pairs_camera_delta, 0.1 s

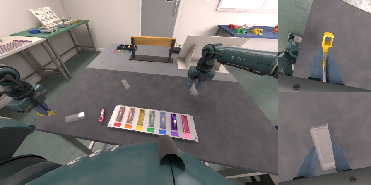R 311 -30 572, 0 70 71, 99 11 -11, 30. L -431 88 462, 0 70 72, 3 -72 70, 8. Base. Head 13 46. Camera 468, 0 -70 -72

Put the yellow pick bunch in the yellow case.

R: position x=+0 y=+0 z=+0 grip=-9 | L: position x=+56 y=-14 z=-3 rotation rx=+0.0 ry=+7.0 rz=+7.2 grip=-8 | base forward=+0 left=+0 turn_left=+0.0
